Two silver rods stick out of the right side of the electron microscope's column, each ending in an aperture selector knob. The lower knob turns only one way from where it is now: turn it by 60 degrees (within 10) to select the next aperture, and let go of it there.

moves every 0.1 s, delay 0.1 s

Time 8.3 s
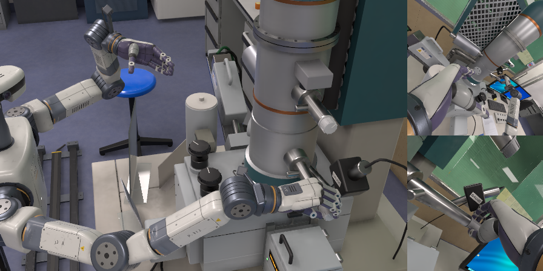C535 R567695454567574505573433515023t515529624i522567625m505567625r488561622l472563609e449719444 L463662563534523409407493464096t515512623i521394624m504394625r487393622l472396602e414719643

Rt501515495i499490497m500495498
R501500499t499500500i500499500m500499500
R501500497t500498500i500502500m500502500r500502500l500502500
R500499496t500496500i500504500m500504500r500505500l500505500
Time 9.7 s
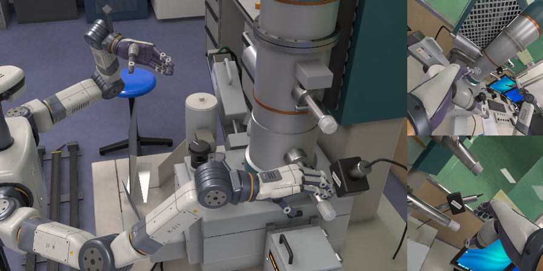C535 R552676444567574505573433514073t515503624i521591626m505591626r487591621l472593608e444713436 L463662563534523409407493464096t515512623i521394624m504394625r487393622l472396602e414719643

R494493498
hold
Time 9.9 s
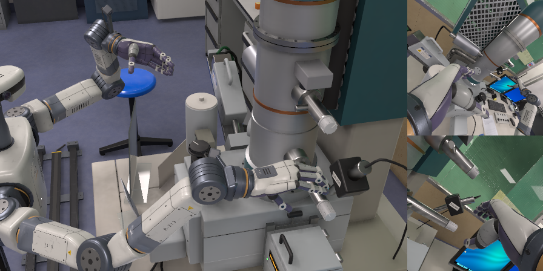C535 R550674444567574505573433515073t515503624i521591626m505591626r487591621l472593608e443713435 L463662563534523409407493464096t515512623i521394624m504394625r487393622l472396602e414719643

hold
R500500500
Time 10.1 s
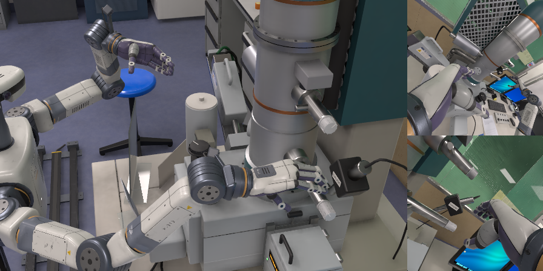C535 R550674444567574505573433515073t515503624i521591626m505591626r487591621l472593608e443713436 L463662563534523409407493464096t515512623i521394624m504394625r487393622l472396602e414719643

hold
hold
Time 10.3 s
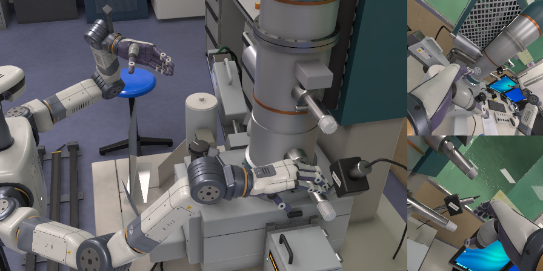C535 R550674444567574505573433515073t515503624i521591626m505591626r487591621l472593608e443712436 L463662563534523409407493464096t515512623i521394624m504394625r487393622l472396602e414719643

hold
hold
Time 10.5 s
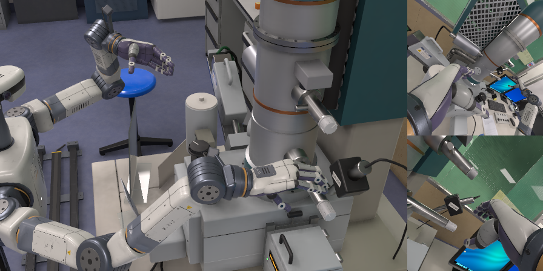C535 R550674444567574505573433515073t515503624i521591626m505591626r487591621l472593608e443712436 L463662563534523409407493464096t515512623i521394624m504394625r487393622l472396602e414719643

hold
hold
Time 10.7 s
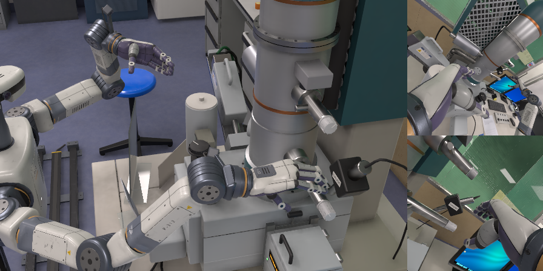C535 R550674444567574505573433515073t515503624i521591626m505591626r487591621l472593608e443712436 L463662563534523409407493464096t515512623i521394624m504394625r487393622l472396602e414719643

done
